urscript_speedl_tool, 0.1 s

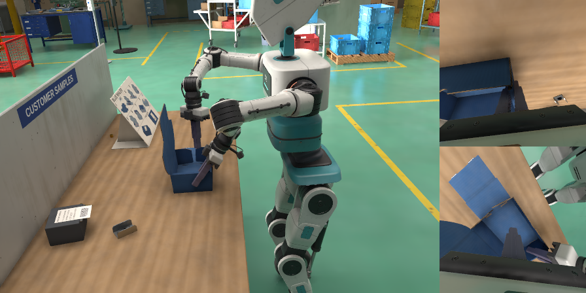R -136 689 1466, 1 99 -10, 74 -7 -67, 0. L -142 775 1308, -58 82 -2, 3 0 -100, 8. Base. Camera 820, -3 43 90, 100 6 0

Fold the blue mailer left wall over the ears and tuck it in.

speedl(in_tool([-0.068, 0.047, 0.003, -0.01, -0.05, 0.69]), a=5) # right
rq_move(254) # right
speedl(in_tool([0.000, 0.000, 0.000, 0.00, 0.00, 0.00]), a=5) # left
rq_move(255) # left
set_base([0.000, 0.000, 0.00])
